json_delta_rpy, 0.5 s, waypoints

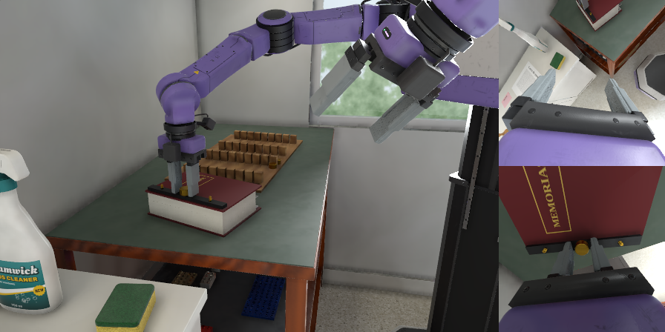R 611 -361 87, 0 0 -100, -46 89 0, 34. L 578 71 321, 21 -62 -76, -87 24 -44, 94. Base. Camera 978 406 436, -55 -77 -34, -81 58 -1

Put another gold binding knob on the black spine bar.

{"right": {"position": {"x": -71.4, "y": -29.4, "z": 32.4}, "rotation": {"roll": -0.1, "pitch": -0.2, "yaw": 37.7}}, "left": {"position": {"x": -0.2, "y": 0.1, "z": 0.1}}}
